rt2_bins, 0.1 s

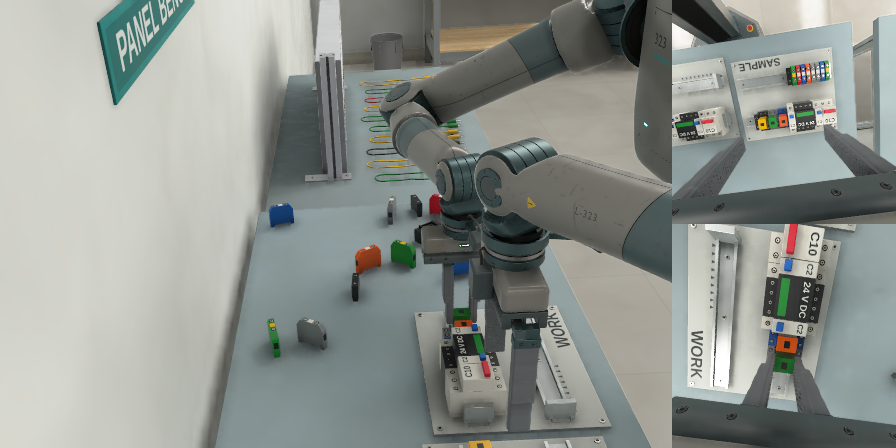R 411 -95 73, 0 0 -100, 98 -18 0, 28. L 483 275 247, 0 0 -100, 17 98 0, 128. Base. Camera 766 928 834, -13 -87 -47, -98 18 -6

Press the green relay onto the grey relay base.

0 127 128 122 128 128 128 254 128 128 128 128 128 128 0 128 128 128
